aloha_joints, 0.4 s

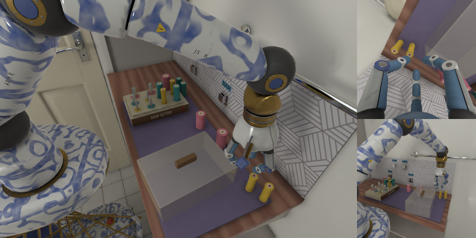R joints 14 38 8 79 -2 58 -121, 618 -74 116, 9 4 -100, -41 91 0, 30, tips 0 -23 147, 20 11 146, -20 11 146. Torso joints 529. Base. Camera 430 -358 523, 5 75 -66, 99 -10 -3
[0.240, 0.670, 0.132, 1.375, -0.039, 1.015, -2.112, 0.21, 0.000, -0.023, 0.147, 0.020, 0.011, 0.146, -0.020, 0.011, 0.146, 0.529, 0.000, 0.000, 0.000]

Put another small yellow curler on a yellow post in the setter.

[0.287, 0.839, 0.128, 1.120, -0.048, 1.096, -2.177, 0.21, 0.000, -0.023, 0.147, 0.020, 0.012, 0.146, -0.019, 0.011, 0.146, 0.529, 0.000, 0.000, 0.000]
